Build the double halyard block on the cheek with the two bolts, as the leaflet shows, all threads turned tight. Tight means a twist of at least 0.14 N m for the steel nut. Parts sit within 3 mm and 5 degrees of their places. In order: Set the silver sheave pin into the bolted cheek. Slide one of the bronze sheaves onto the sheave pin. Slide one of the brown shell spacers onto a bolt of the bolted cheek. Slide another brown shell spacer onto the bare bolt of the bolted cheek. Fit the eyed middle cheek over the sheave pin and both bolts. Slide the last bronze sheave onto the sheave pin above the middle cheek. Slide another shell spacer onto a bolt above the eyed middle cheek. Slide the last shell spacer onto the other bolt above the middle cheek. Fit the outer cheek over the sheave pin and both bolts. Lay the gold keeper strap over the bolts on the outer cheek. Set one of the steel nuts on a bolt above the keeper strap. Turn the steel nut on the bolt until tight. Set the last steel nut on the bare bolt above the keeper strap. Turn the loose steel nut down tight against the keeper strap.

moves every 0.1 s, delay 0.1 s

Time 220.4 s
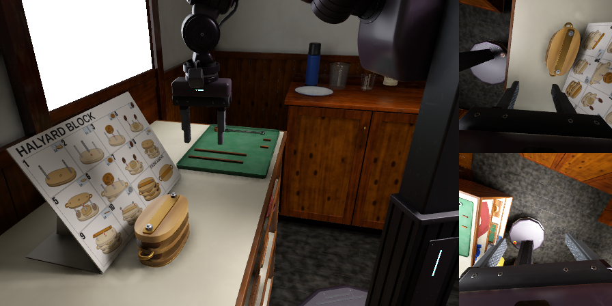C525 R643538565500600500598500518110e705456525 L488572410500600500401500512060e501463471

hold
hold
hold
hold
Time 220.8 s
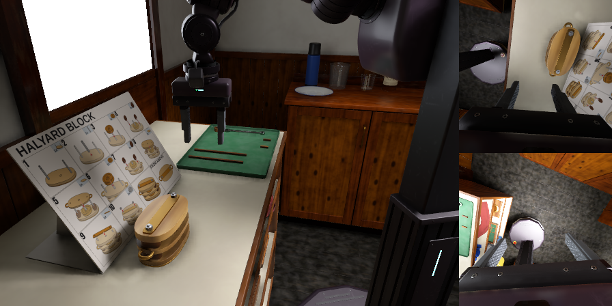C525 R643538565500600500598500518110e705456525 L488572410500600500401500513060e501463471

done
